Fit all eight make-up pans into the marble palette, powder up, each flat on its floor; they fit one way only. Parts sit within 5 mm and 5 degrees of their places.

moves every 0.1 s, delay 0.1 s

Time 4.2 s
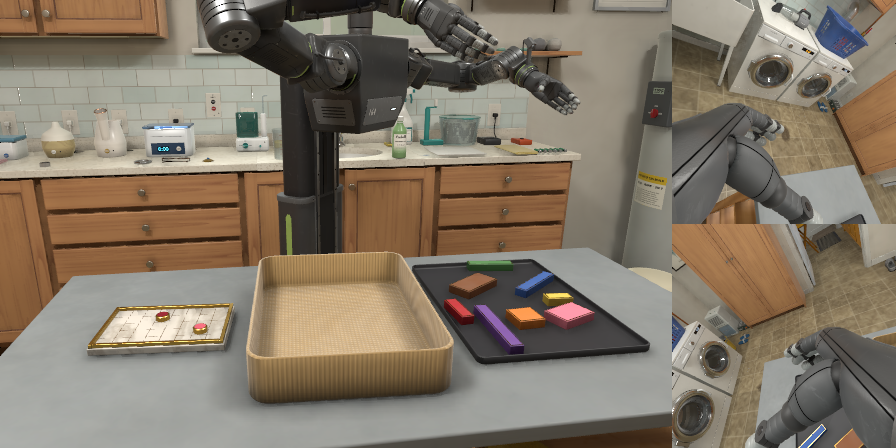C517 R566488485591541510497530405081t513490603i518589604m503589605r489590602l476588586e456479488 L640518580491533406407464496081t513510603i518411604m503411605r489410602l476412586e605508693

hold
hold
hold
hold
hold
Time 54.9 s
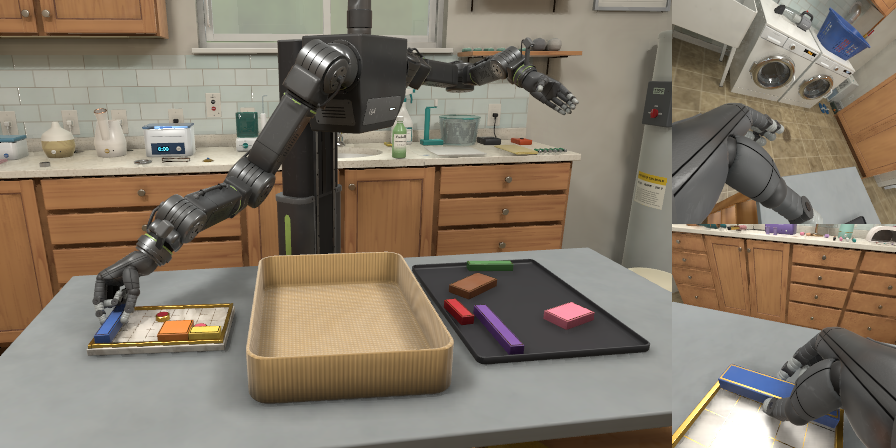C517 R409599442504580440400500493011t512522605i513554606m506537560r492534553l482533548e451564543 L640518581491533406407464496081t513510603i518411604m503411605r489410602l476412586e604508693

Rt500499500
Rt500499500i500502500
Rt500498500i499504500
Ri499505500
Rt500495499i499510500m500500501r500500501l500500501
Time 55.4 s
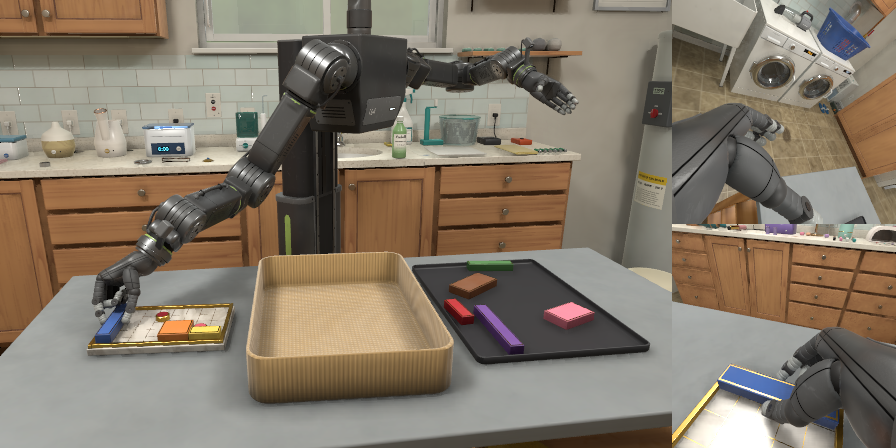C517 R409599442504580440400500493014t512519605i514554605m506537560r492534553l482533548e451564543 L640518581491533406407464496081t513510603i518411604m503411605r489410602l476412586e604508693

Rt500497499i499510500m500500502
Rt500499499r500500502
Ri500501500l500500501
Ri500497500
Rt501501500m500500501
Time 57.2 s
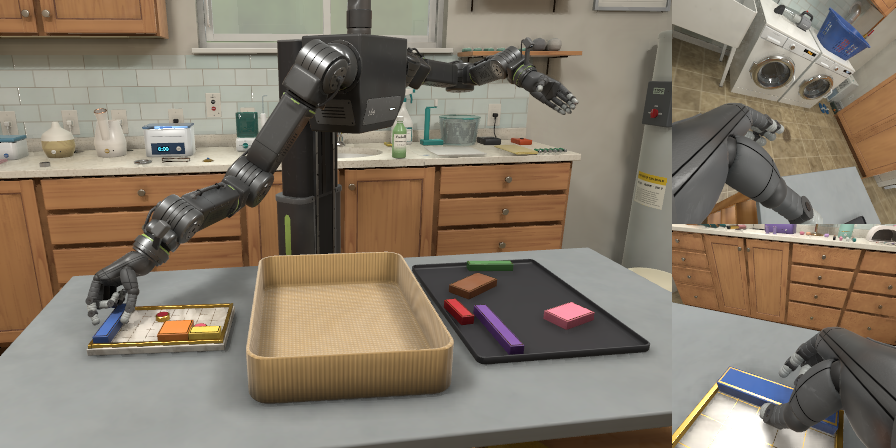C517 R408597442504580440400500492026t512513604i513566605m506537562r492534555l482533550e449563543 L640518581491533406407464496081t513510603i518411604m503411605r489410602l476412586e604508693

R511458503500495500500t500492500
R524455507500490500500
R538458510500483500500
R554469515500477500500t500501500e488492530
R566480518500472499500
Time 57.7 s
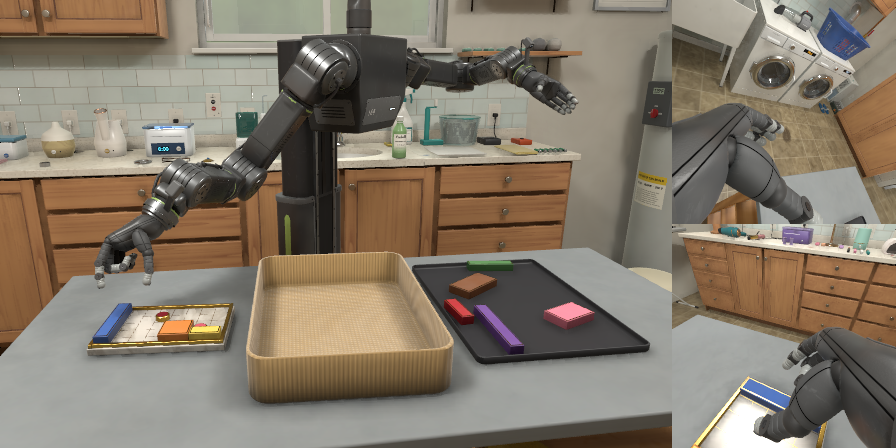C517 R419580445513580442403499476038t512505604i513574605m506537562r492534555l482533550e445560550 L640518581491533406407464496081t513510603i518411604m503411605r489410602l476412586e604508693

R574490520500468499500
R578496520501467499500
R579499520501466499500
R579500520501466499500e491488519
R578500520500466499500e488487513
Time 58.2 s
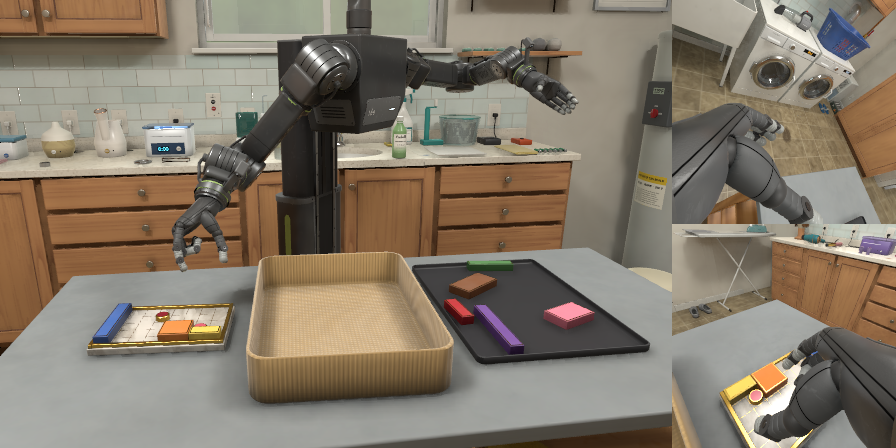C517 R452578454537581455423499436037t512505604i513574605m506537562r492534555l482533550e443557562 L640518581491533406407464496081t513510603i518411604m503411605r489410602l476412586e604508693

R579500519500466499500e487487506
R579500519500466499500e488489498
R579500519501466499500e488490490
R580500520501466500500e489492482
R580500519501466500500e490494474
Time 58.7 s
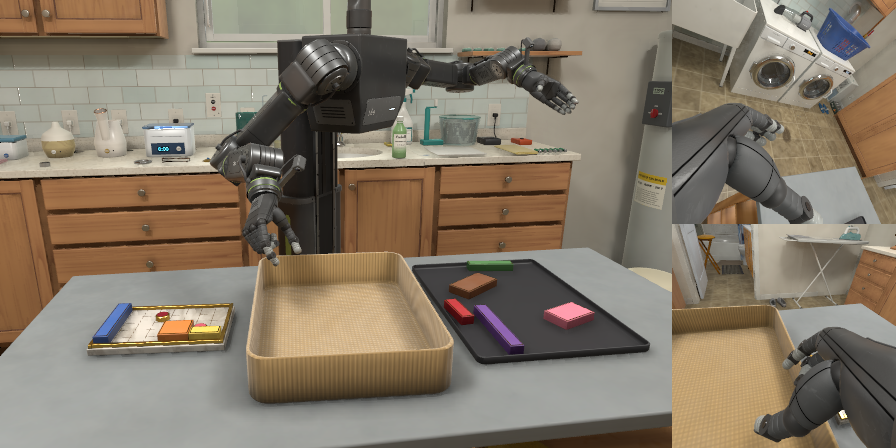C517 R486578462553581477461500408037t512505604i513574605m506537562r492534555l482533550e438553561 L640518581491533406407464496081t513510603i518411604m503411605r489410602l476412586e604508693

R580500519500467500500e493496465
R580500519500467499500e496497457
R580500519500466499500e501499450
R581499519501466499500e507500443
R581499519500466500500e514501436
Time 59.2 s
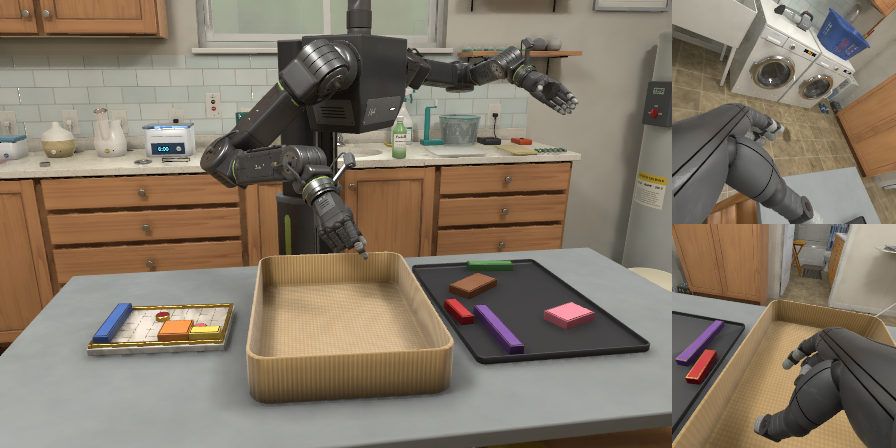C517 R520578471557582504508500400037t512505604i513574605m506537562r492534555l482533550e438553544 L640518581491533406407464496081t513510603i518411604m503411605r489410602l476412586e604508693

R581499519500467500500
R581501519500467500500
R580503518500467500500
R574512517500469500500
R565522515500473500500
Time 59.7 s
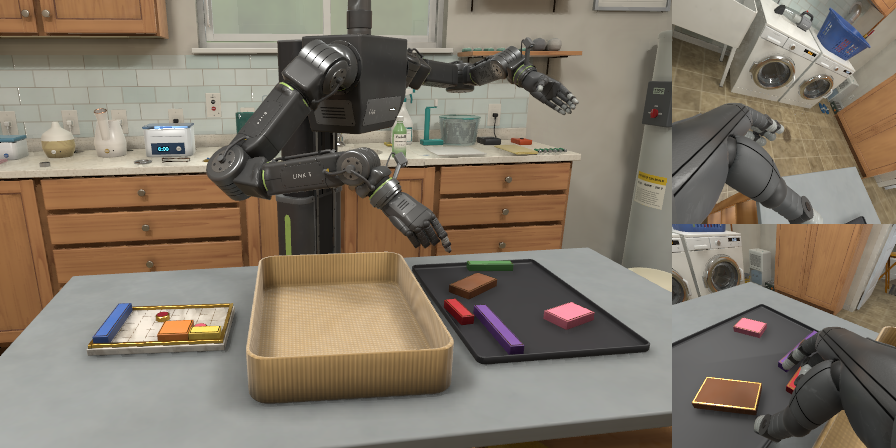C517 R554580480548582530553500415037t512505604i513574605m506537562r492534555l482533550e451554515 L640518581492533406407464496081t513510603i518411604m503411605r489410602l476412586e604509693

R548533511500480500500
R532537508500487499500
R517534504500493499500
R507526502
R502516500
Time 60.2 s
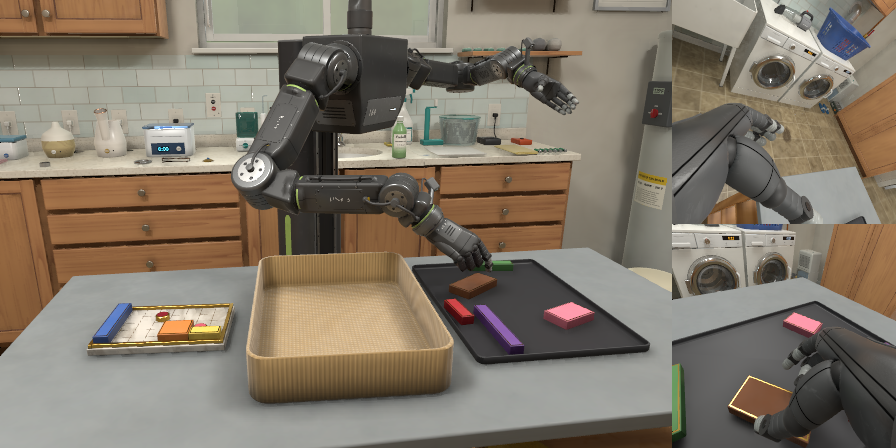C517 R568593483541582540569501427037t512505604i513574605m506537562r492534555l482533550e462556509 L640518581491533406407464496081t513510603i518411604m503411605r489410602l476412586e604508693

hold
hold
hold
hold
R499504502499502500500
R500508503499504500500
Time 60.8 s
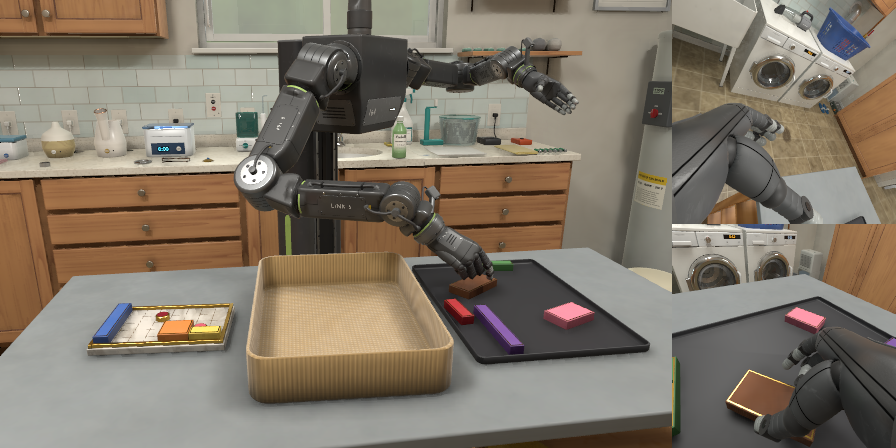C517 R568596483542582539568500427037t512505604i513574605m506537562r492534555l482533550e463557509 L640518581491533406407464496081t513510603i518411604m503411605r489410602l476412586e604508693

R500511503
R500512501
R499511500
R499509500
R499505500
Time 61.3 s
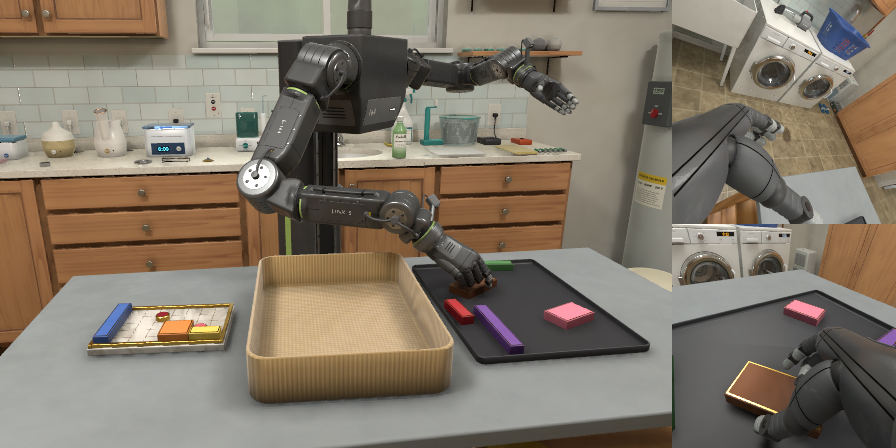C517 R568600484543582537566500425037t512505604i513574605m506537562r492534555l482533550e464559512 L640518581491533406407464496081t513510603i518411604m503411605r489410602l476412586e604508693

hold
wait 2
Rt500505500i500495500
hold
Ri500495500
Rt500504500i500495500
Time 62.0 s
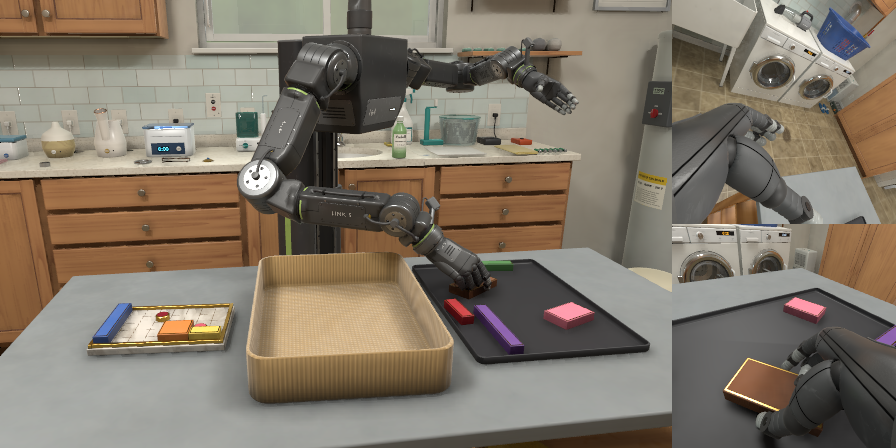C517 R568601484543582537566500425030t513510604i513569605m506537562r492534555l482533550e464560512 L640518581491533406407464496081t513510603i518411604m503411605r489410602l476412586e604508693

Rt500504500i500495500
Rt500504500i500499500
Rt500502500i500498500m500500499r500500499
R499497501m500500498l500500499
R499493501t500502500i500496500r500500498
R499488500m500500498l500500498
R498483500
R496479499
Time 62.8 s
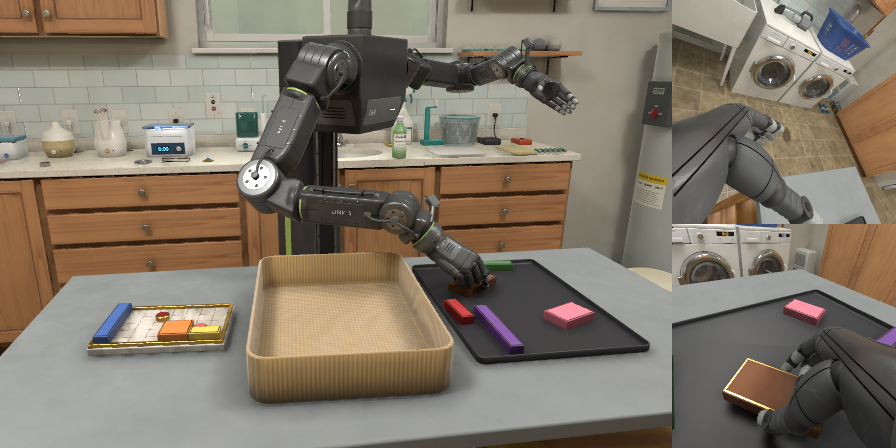C517 R568599484543582537566500425029t512510605i512567605m506537561r492534554l482533549e464559512 L640518581491533406407464496081t513510603i518411604m503411605r489410602l476412586e604508693

R493478499
R491480498
R492485498
hold
hold
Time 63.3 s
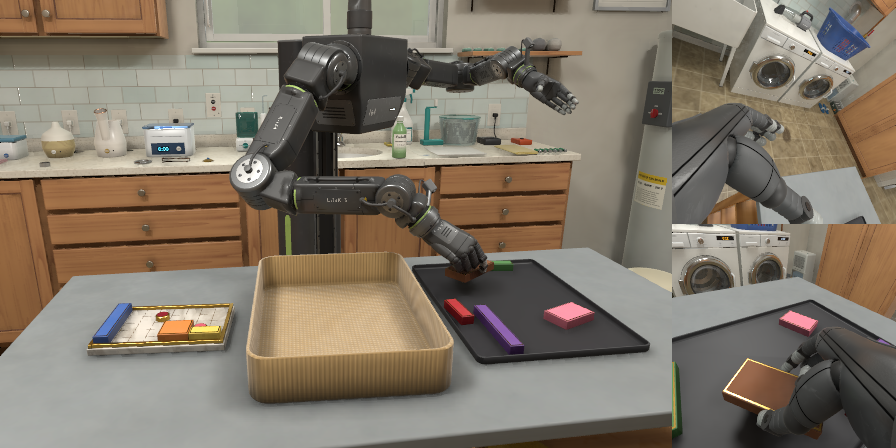C517 R565591483543582537566500425029t512510605i512567605m506537560r492534553l482533548e460556510 L640518581491533406407464496081t513510603i518411604m503411605r489410602l476412586e604508693

hold
R499499501
hold
R499498501
R497491500500501500500
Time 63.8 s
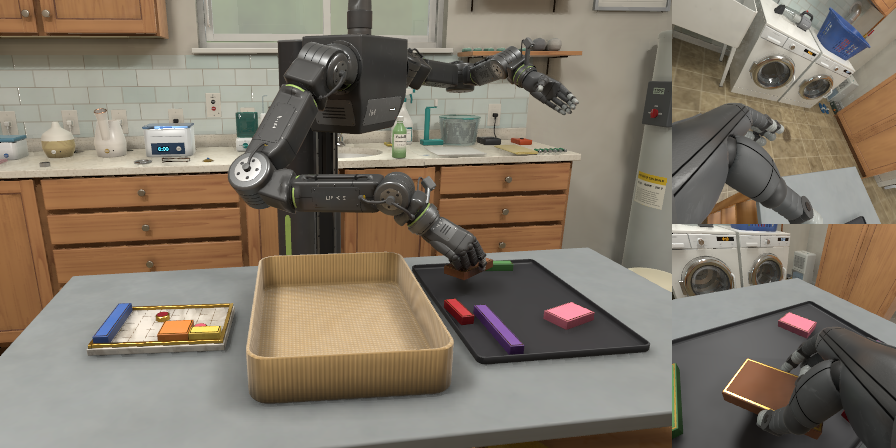C517 R565591483543582537566500425029t512510605i512567605m506537560r492534553l482533548e460556510 L640518581491533406407464496081t513510603i518411604m503411605r489410602l476412586e604508693

R494483498500503500500
R481473492500508500500
R466468485500515500500
R448471477500522500500
R435480473500528500500
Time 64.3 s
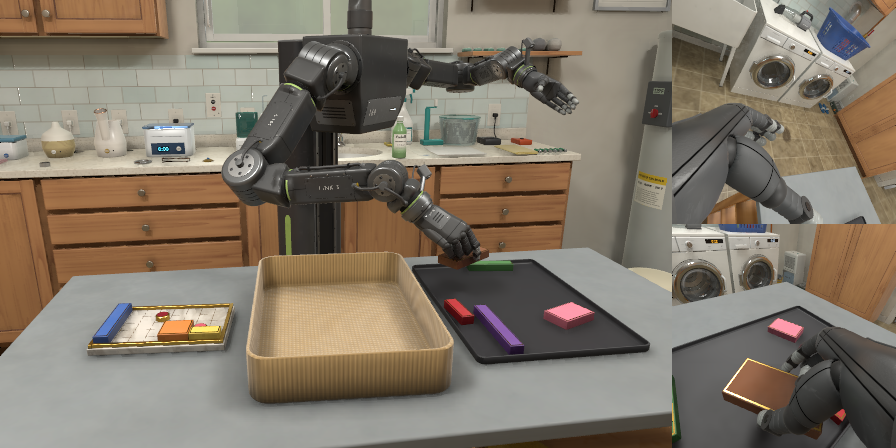C517 R558582479547582532557500418029t512510605i512567606m506537560r492534553l482533548e452553513 L640518581491533406407464496081t513510603i518411604m503411605r489410602l476412586e604508693

R426490470500532500500
R422496470500535500500
R420499470500535501500
R420500471499536501500
R419501473499536501500
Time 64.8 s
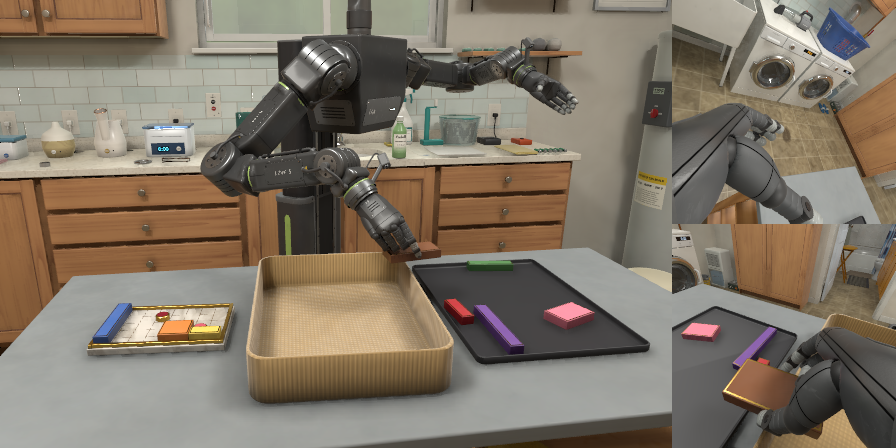C517 R531578467556582511519500402029t512510605i512567606m506537560r492534553l482533548e442553530 L640518581491533406407464496081t513510603i518411604m503411605r489410602l476412586e604508693

R419501475500536501500
R419501477500536501500
R419501478500536501500
R419501479500536501500
R418501480500536501500e509508518
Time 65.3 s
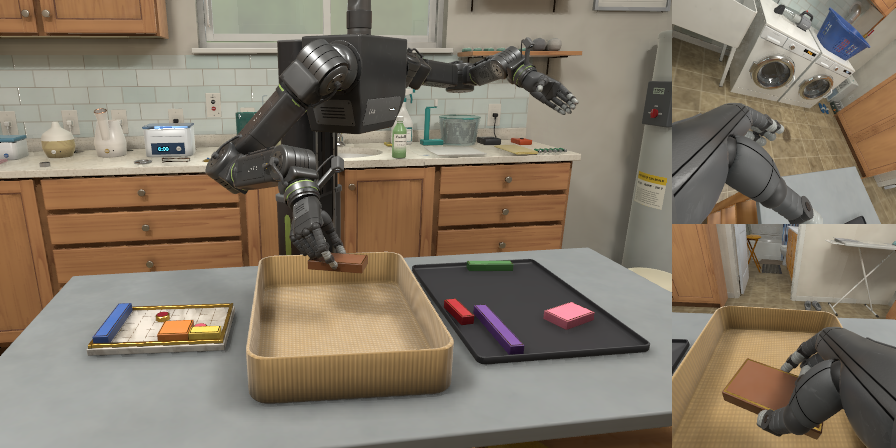C517 R495578455553582479464500407029t512510605i512567606m506537560r492534553l482533548e441557550 L640518581491533406407464496081t513510603i518411604m503411605r489410602l476412586e604509693

R418501482500536501500e509507511
R418501483500536501500e510508505
R418501485500536501500e510509498
R419501486500536501500e510508492
R419501487500536501500e509507487
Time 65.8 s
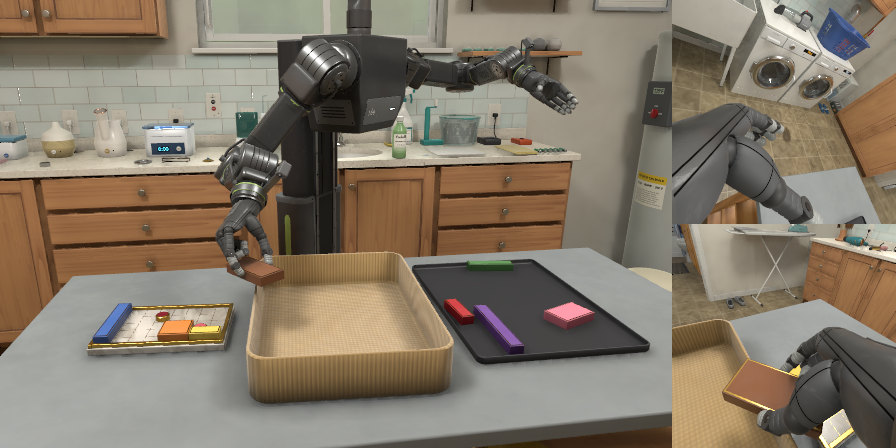C517 R460578446536582457423500436029t512510605i512567606m506537560r492534553l482533548e445560552 L640518581491533406407464496081t513510603i518411604m503411605r489410602l476412586e604508693

R419502488500535501500e508505482
R421509490500534501500e508505479
R427517492500532501500e509505478
R442529495500526501500e510506481
R459535496500519501500
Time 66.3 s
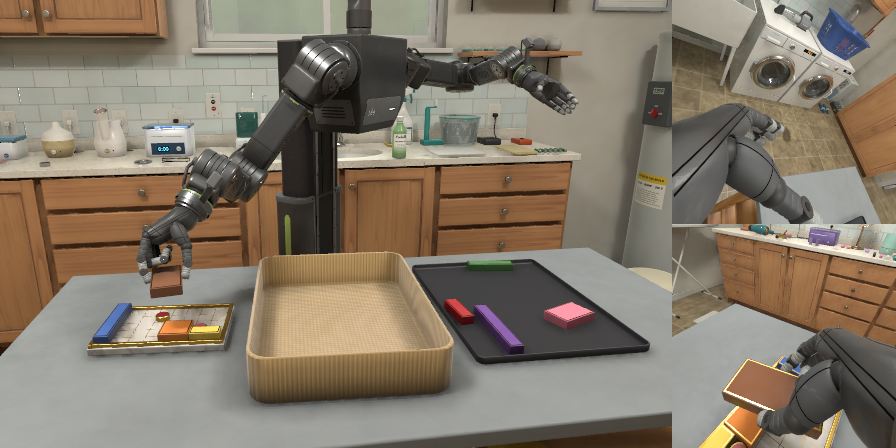C517 R427581441512583445402500479029t512510605i512567606m506537560r492534553l482533548e448562544 L640518581491533406407464496081t513510603i518411604m503411605r489410602l476412586e604508693

R477534499500511501500
R489527500
R496517501
R499508501500501500500
hold
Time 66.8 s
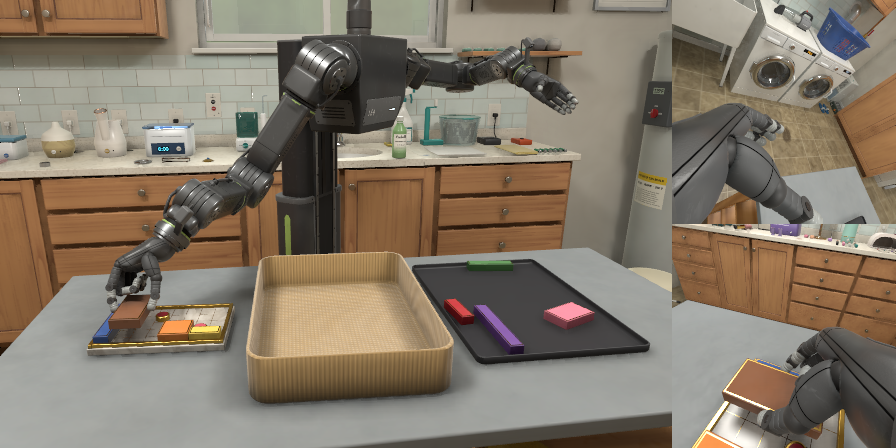C517 R418593440504583444400499492029t512510605i512567606m506537560r492534553l482533548e451564542 L640518581491533406407464496081t513510603i518411604m503411605r489410602l476412586e604508693

hold
hold
R500501500
R499502500500500499500
R499504500
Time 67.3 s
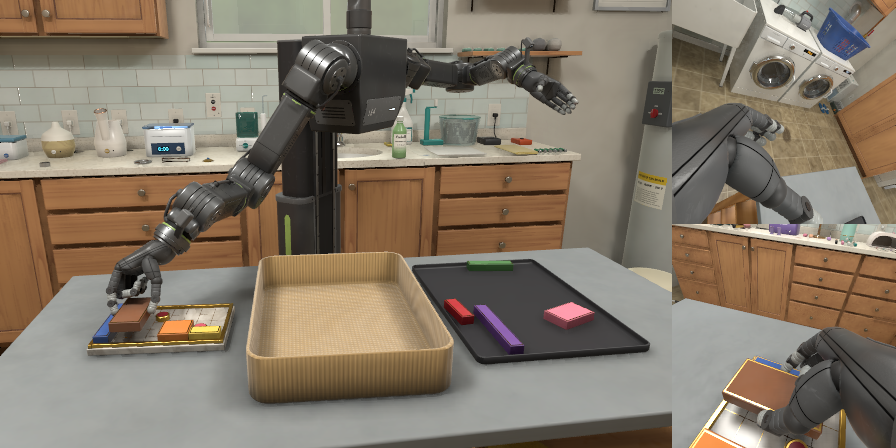C517 R419594440504583444400500492029t512510605i512567606m506537560r492534553l482533548e451564542 L640518581491533406407464496081t513510603i518411604m503411605r489410602l476412586e604508693

R499505501
R499505501
R498505501500500501500
R499505500500500504500
R500505500500500509500
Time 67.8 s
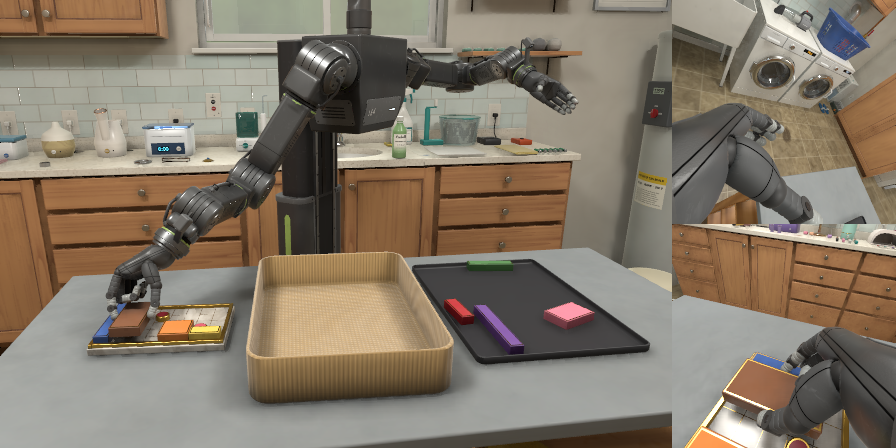C517 R418596440504583444400499492029t512510605i512567606m506537560r492534553l482533548e452564541 L640518581491533406407464496081t513510603i518411604m503411605r489410602l476412586e604508693

R502505501499500513500
R503504501499500515500
R503503501499500511500
R501502500
hold
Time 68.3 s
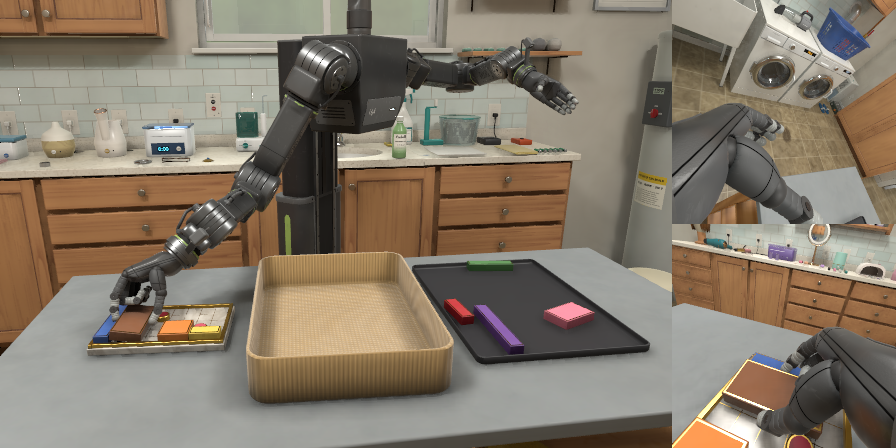C517 R419597440490582443402482492030t512510605i512567606m506537560r492534553l482533548e455566542 L640518581491533406407464496081t513510603i518411604m503411605r489410602l476412586e604508693

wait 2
R499500500500500500500t500502500i500499500
Rt500499500i499500500
Ri500501500
Rt500498500i500502500
Rt500498500i500503500
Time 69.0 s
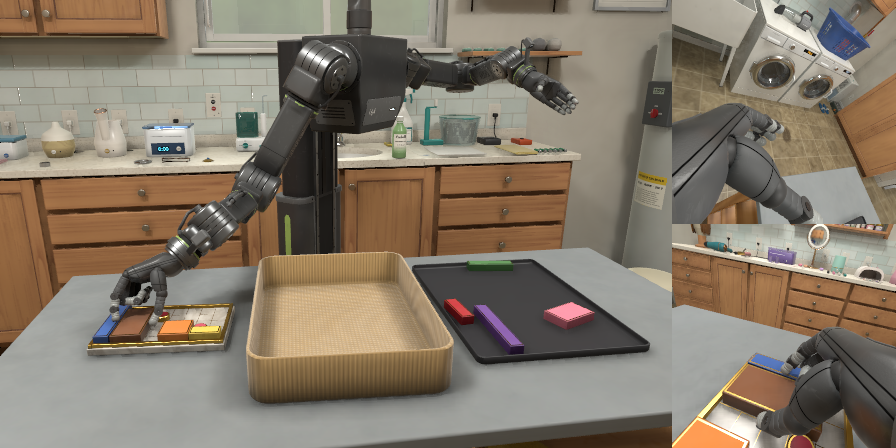C517 R419597440489582443402482492031t512509605i512568606m506537560r492534553l482533548e455566542 L640518581491533406407464496081t513510603i518411604m503411605r489410602l476412586e604508693

Rt500497500i500504500
Ri500504500
Ri500503500m500500501l500500501
Rr500500501
Rm500500502r500500502l500500502
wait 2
R500492500t500494500i500507500
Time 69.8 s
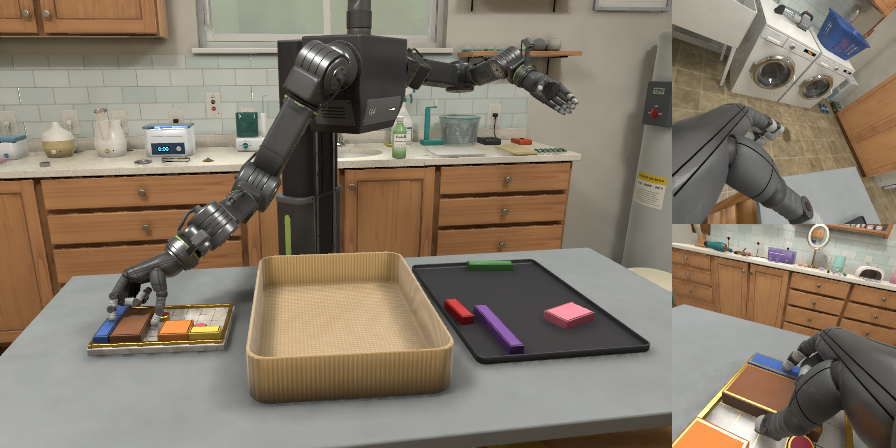C517 R418597440490582443402482492036t512506605i512573606m506537562r492534555l482533549e455566542 L640518581491533406407464496081t513510603i518411604m503411605r489410602l476412586e604508693

R502482500t500488500i500512500e493495501
R507468497500498500500t501488500i501512500
R515459494502495500500i501506499
R530457487503489499500
R545461481505484499500i500501500e490491485
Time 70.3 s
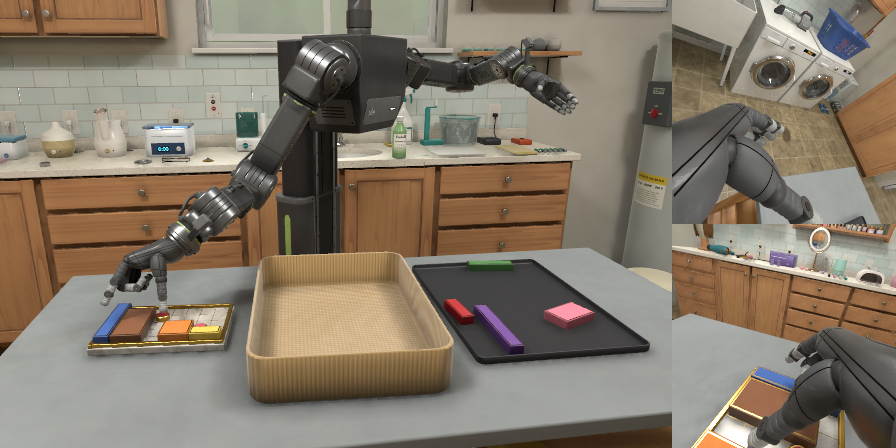C517 R422587439491582444402482489055t513493604i513585605m506537562r492534555l482533550e452564541 L640518581491533406407464496081t513510603i518411604m503411605r489410602l476412586e604508693

R560472477506478499500e492491481
R570483476508475499500e495492478
R576492478509473500500e499493477
R580496480509471501500e501493475
R582498485509470501500e502493475
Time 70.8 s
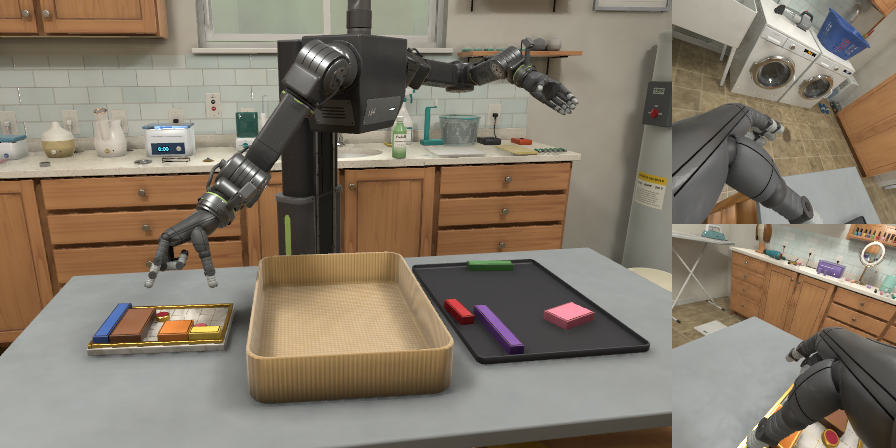C517 R449578430508588452411485457056t513493604i513586605m506537562r492534555l482533550e450561532 L640518581491533406407464496081t513510603i518411604m503411605r489410602l476412586e604508693

R583499489509470501500e503492474
R583499495509470502500e505492474
R583499500508469503500e507492473
R583499505508469504500e508492473
R583499510508469505500e510491472
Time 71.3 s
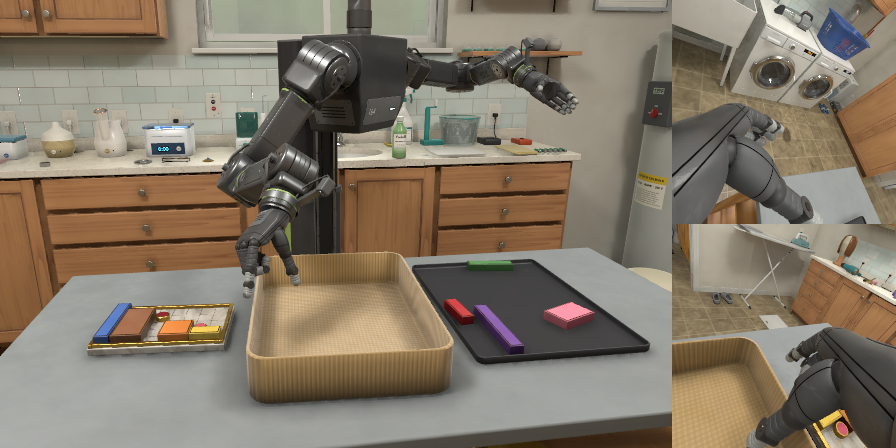C517 R484578427521593471438490422056t513493604i513586605m506537562r492534555l482533550e452558521 L640518581491533406407464496081t513510603i518411604m503411605r489410602l476412586e604508693

R583499516507469505500e512490471
R582498520507469506500e505479464
R581498525506470506500e499463455
R579499530505470506500e499448446
R577501535505471506500e507441443
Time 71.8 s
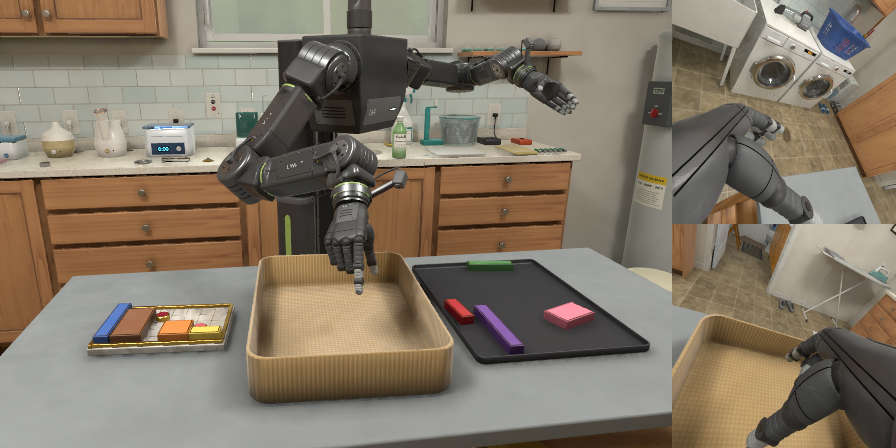C517 R520577434521597489478494403056t513493604i513586605m506537562r492534555l482533550e455547504 L640518581491533406407464496081t513510603i518411604m503411605r489410602l476412586e604508693

R573506539505472507500e520446447
R565514539504475507500e530467461
R556523537503478506500e534497480
R542533529502483504500e530518496
R530538521501487502500
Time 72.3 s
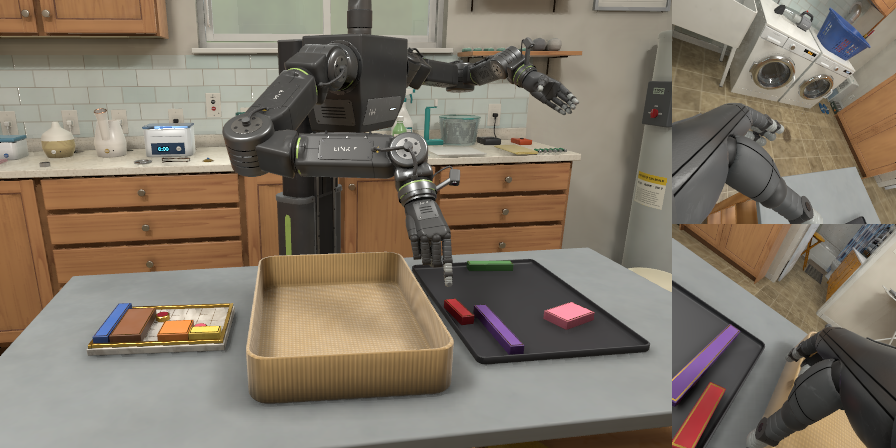C517 R548583450512599500514499401056t513493604i513586605m506537562r492534555l482533550e466537490 L640518581491533406407464496081t513510603i518411604m503411605r489410602l476412586e604508693

R517535513
R508527507501496500500
R503516503
hold
R500502501
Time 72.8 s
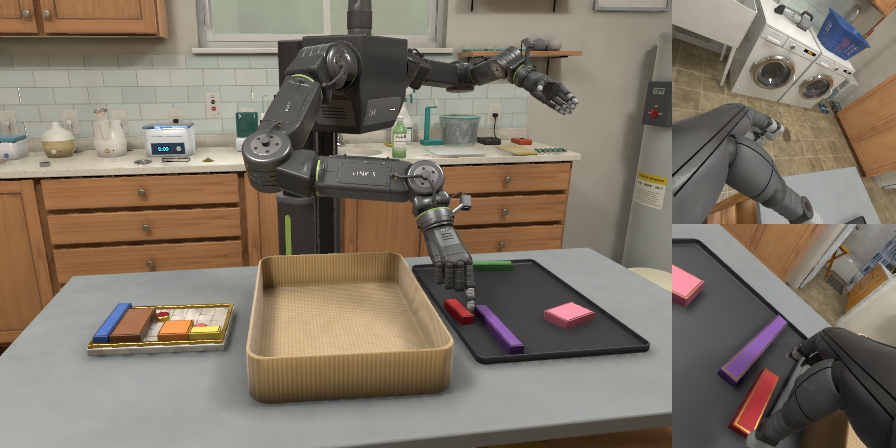C517 R554595454510599503523500403056t513493604i513586605m506537562r492534555l482533550e470543492 L640518581491533406407464496081t513510603i518411604m503411605r489410602l476412586e604508693

hold
hold
Re501507505
Re503520515
Re506532525
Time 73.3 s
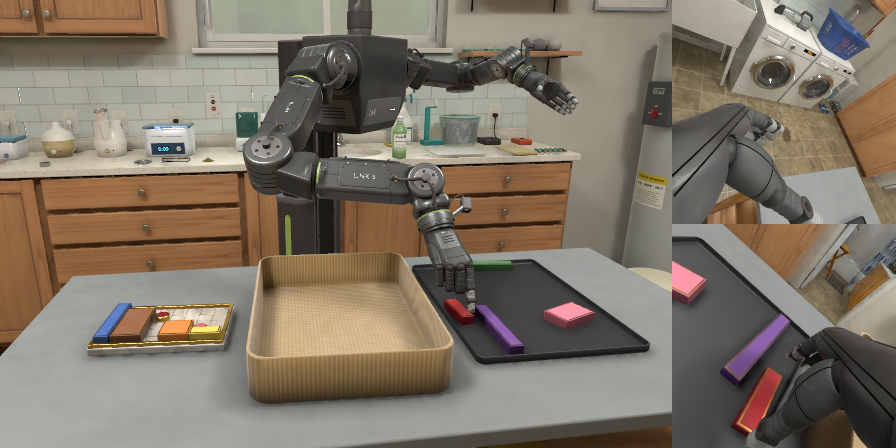C517 R554595455510599503524500403056t513493604i513586605m506537562r492534555l482533550e470544493 L640518581491533406407464496081t513510603i518411604m503411605r489410602l476412586e604508693

Re510539533
Re515540537
Re519539538
Re517529530
hold
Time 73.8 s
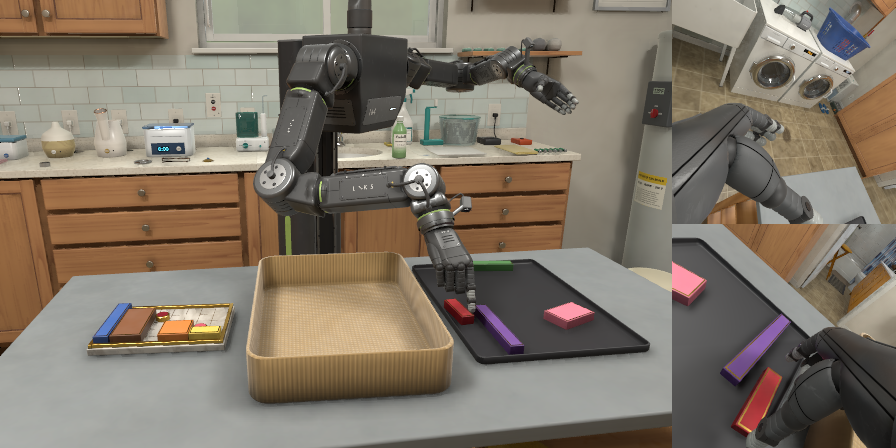C517 R554595454510599503524501403056t513493604i513586605m506537562r492534555l482533550e475561508 L640518581491533406407464496081t513510603i518411604m503411605r489410602l476412586e604508693

hold
hold
hold
R501501502
R502503504499501500500
R502505505
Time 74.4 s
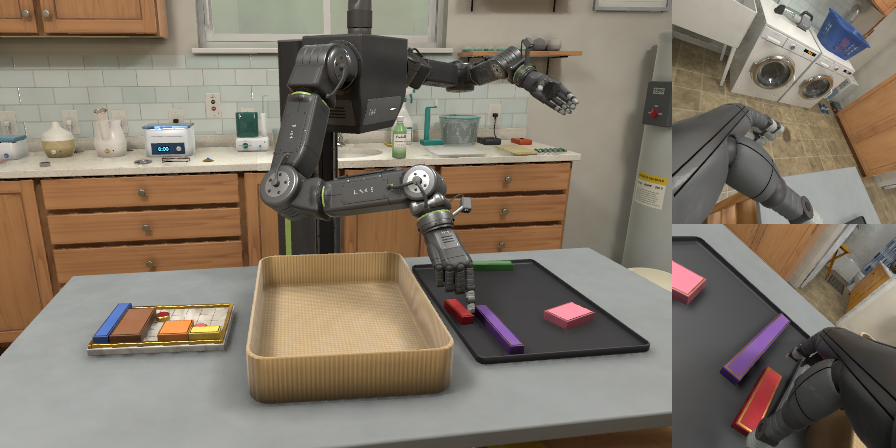C517 R554595455510599503523500403056t513493604i513586605m506537562r492534555l482533550e477563510 L640518581491533406407464496081t513510603i518411604m503411605r489410602l476412586e604508693

R501506504
R500508503
R500511502
R499511501
R499509500
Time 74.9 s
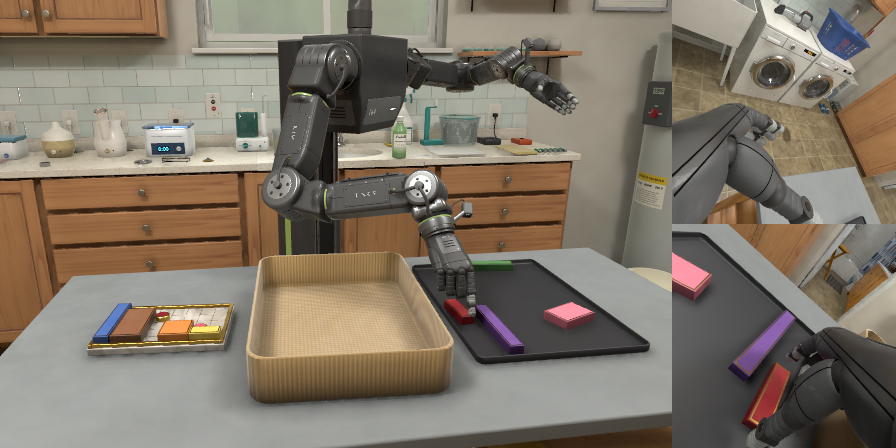C517 R555599456510599502523500403056t513493604i513586605m506537562r492534555l482533550e477564512 L640518581491533406407464496081t513510603i518411604m503411605r489410602l476412586e604508693

R499505500
hold
hold
hold
Rt500503500i500497500
Rt500505500i500495500
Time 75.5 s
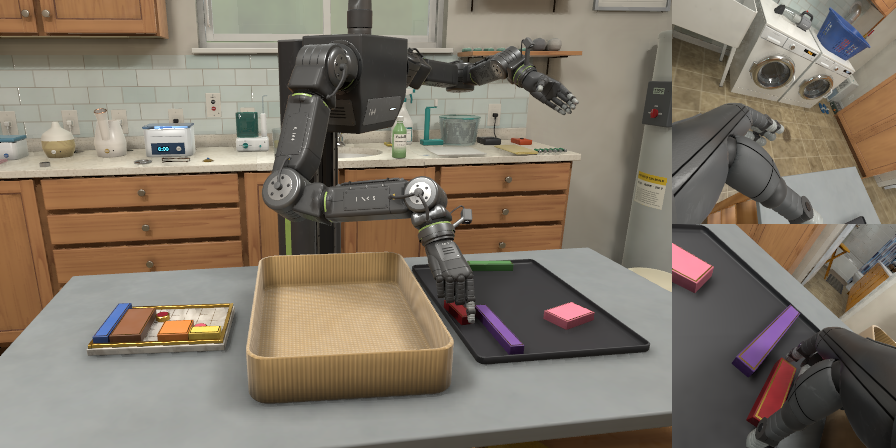C517 R555601456510599502523500403056t513493604i513585605m506537562r492534555l482533550e477564512 L640518581491533406407464496081t513510603i518411604m503411605r489410602l476412586e604508693

Rt500505500i500495500
Rt500505500i500495500
Rt500505500i500494500
Rt500502500i500498500
Rt500503501i500497501m500500499r500500499l501500499
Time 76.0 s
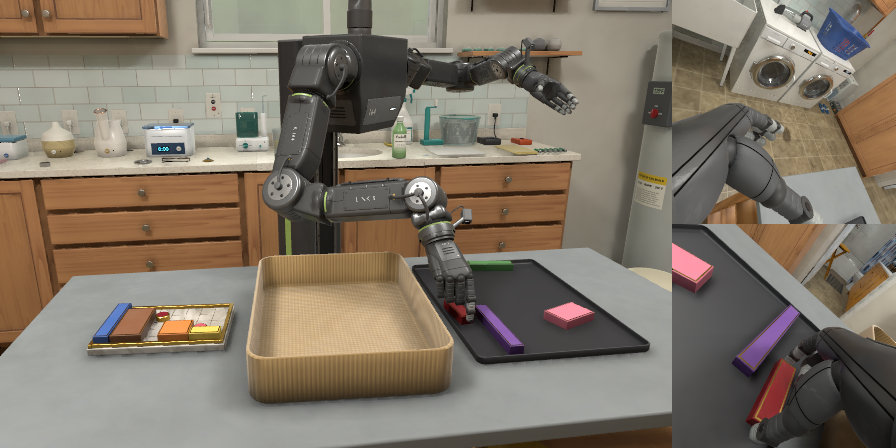C517 R555601456510600502523500403047t513499604i513579605m506537562r492534555l482533550e477564512 L640518581491533406407464496081t513510603i518411604m503411605r489410602l476412586e604508693

R500498501m500500498r500500498
R500495501t500505501i500495501l501500498
R499490500
R498485500
R497481500
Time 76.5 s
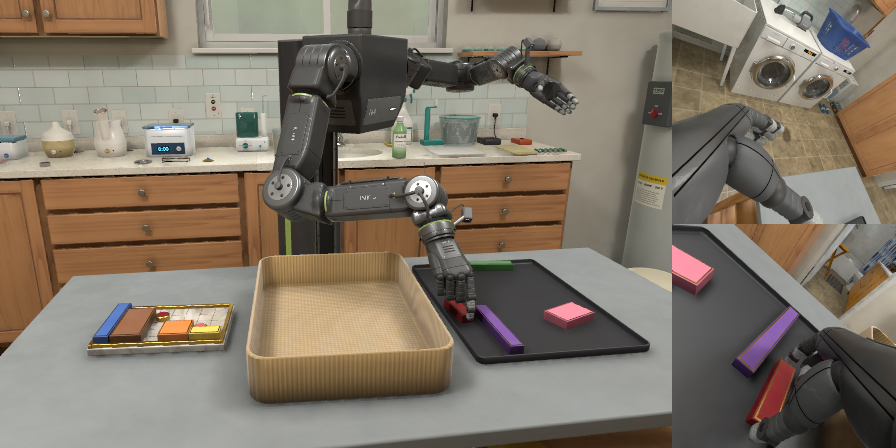C517 R555599456510600502523500403047t513499605i513579606m506537560r492534553l483533548e477564511 L640518581491533406407464496081t513510603i518411604m503411605r489410602l476412586e604508693

R495479500
R492479499
R491482499
R493488499
hold
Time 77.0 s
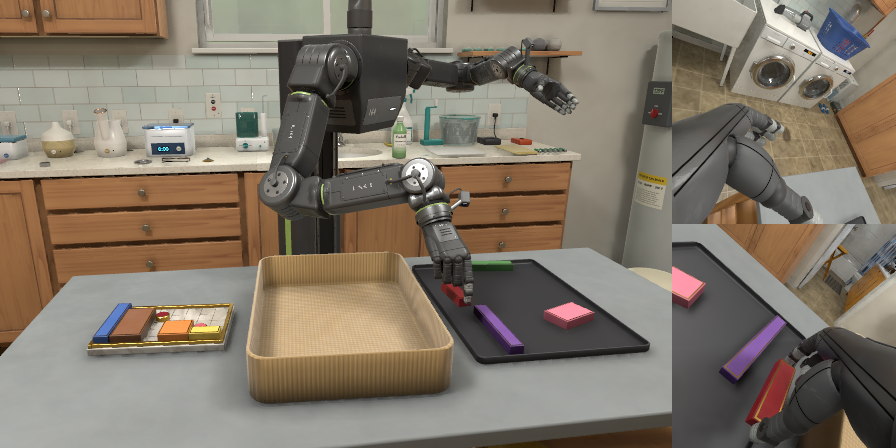C517 R553591456510599502523499403047t513499605i513579606m506537560r492534553l483533548e475562510 L640518581491533406407464496081t513510603i518411604m503411605r489410602l476412586e604508693

hold
hold
R498491500e498495494
R496481500500500499500e487478477
R490468499e472456461
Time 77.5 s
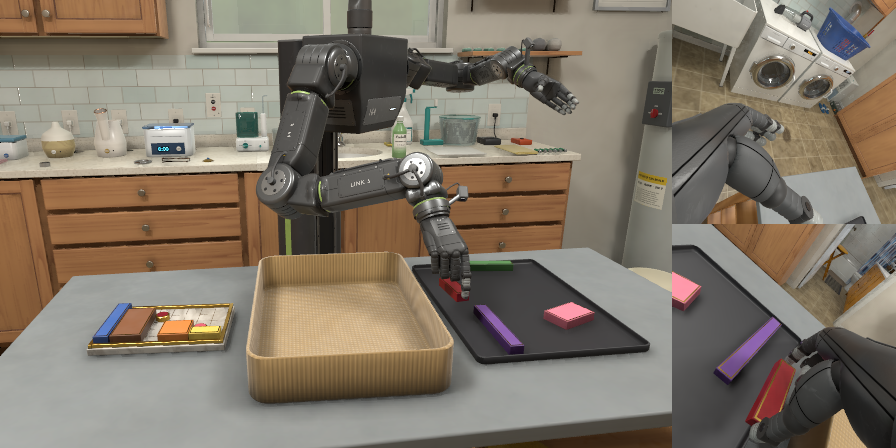C517 R552588455510599502523499403047t513499605i513579606m506537560r492534553l483533548e473560507 L640518581491533406407464496081t513510603i518411604m503411605r489410602l476412586e604508693

R479460497500501499500e461438455
R460459494501502498500e447422461
R445464493502502497500e439425481
R434475493502502496500e438454512
R426485491502502496500
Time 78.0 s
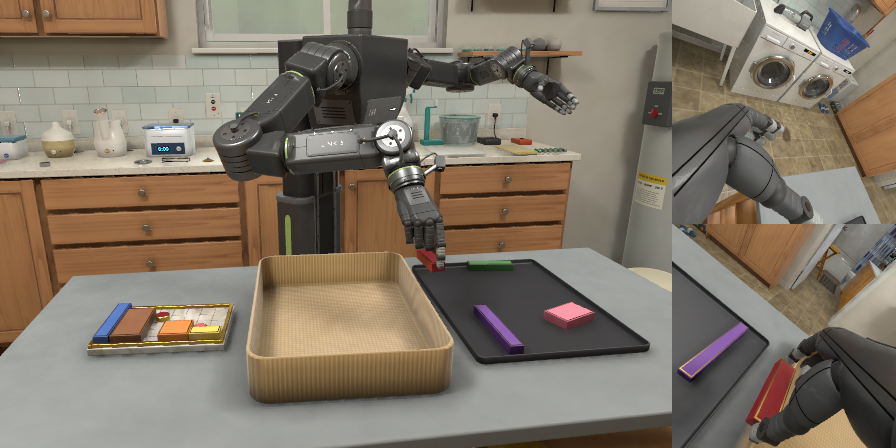C517 R536574453514599502520499402047t513499605i513579605m506537560r492534553l483533548e451534497 L640518581491533406407464496081t513510603i518411604m503411605r489410602l476412586e604508693

R419493488501503496500
R413496486500503497500
R411499486500504497500e464512562
R411499487500504497500e474514559
R411500487500504497500e483515553
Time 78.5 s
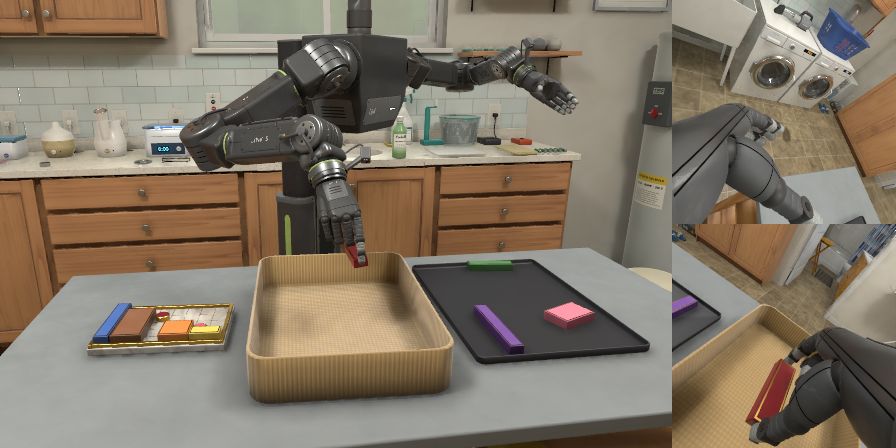C517 R502572448521598503517500401047t513499605i513579605m506537560r492534553l483533548e434538521 L640518581491533406407464496081t513510603i518411604m503411605r489410602l476412586e604508693

R412500488500503496500e489513545
R412500488500503496500e494511536
R412500488500504496500e499511526
R412501488500504496500e499506517
R413502488500504496500
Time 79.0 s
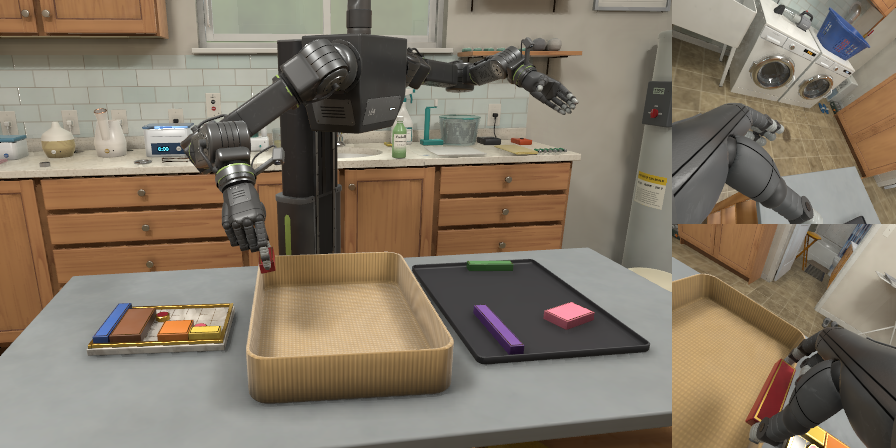C517 R466572442527596503512500401047t513499605i513579605m506537560r492534553l483533548e431543535 L640518581491533406407464496081t513510603i518411604m503411605r489410602l476412586e604508693

R414505489500503496500
R417509489499503497500
R426521491499503497500
R439533492499503498500
R458542495
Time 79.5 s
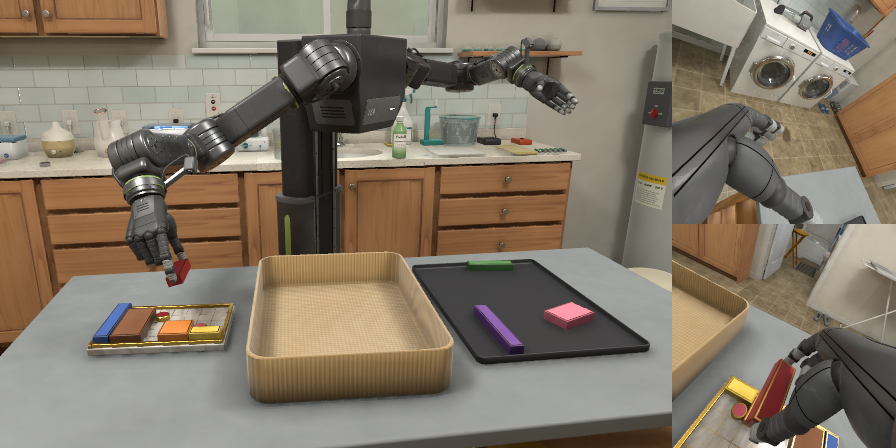C517 R434578437533594502509499400047t513499605i513579605m506537560r492534553l483533548e431541532 L640518581491533406407464496081t513510603i518411604m503411605r489410602l476412586e604508693

R474544497500502500500
R486538499
R493529501
R497516501
Rt499505500m500500499r500501499l500501500
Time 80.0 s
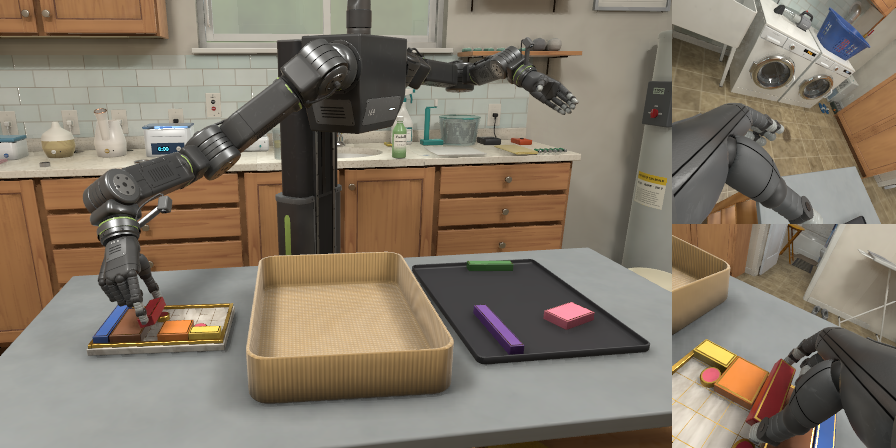C517 R427592436534594501507499400047t513499605i513579605m506537560r492534553l483533548e435544527 L640518581491533406407464496081t513510603i518411604m503411605r489410602l476412586e604508693

R500502501
hold
hold
hold
R502501502499501514500
R505502503499502525500
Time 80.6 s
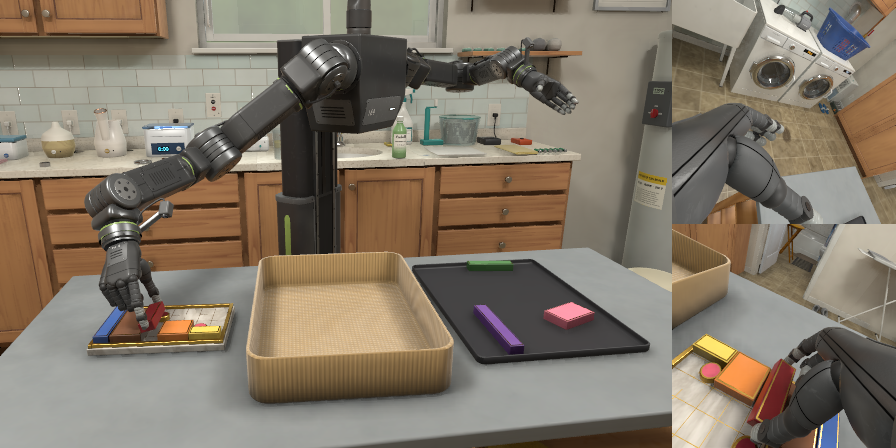C517 R427593436533594501507499400047t512499604i513579605m506537559r492534552l482534548e435544528 L640518581491533406407464496081t513510603i518411604m503411605r489410602l476412586e604508693

R506501504498501524500
R505500502
R502502501
R501505500
R499505500t501505500
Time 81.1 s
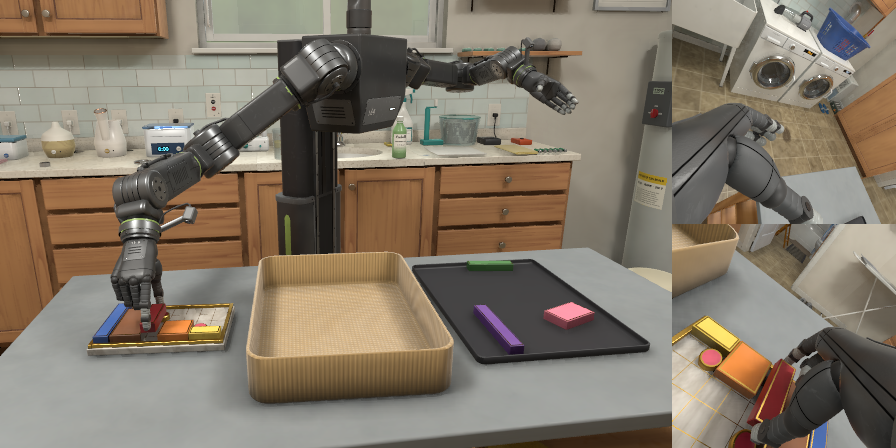C517 R428594437509600499506499400047t512499604i513579605m506537559r492534552l482534548e433544533 L640518581491533406407464496081t513510603i518411604m503411605r489410602l476412586e604508693

R499505501500501500500
R499506501
R499508501
R499507500502500500500
R498505499503500500500
